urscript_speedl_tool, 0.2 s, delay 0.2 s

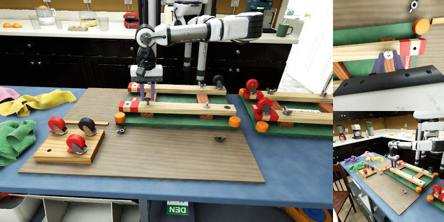R -66 362 669, 0 100 0, -100 0 -10, 25. Base. Camera 1263, 1 54 84, 100 -2 0

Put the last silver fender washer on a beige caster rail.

speedl(in_tool([0.005, 0.000, 0.010, 0.00, 0.00, 0.00]), a=5)
rq_move(252)
set_base([0.000, 0.000, 0.00])
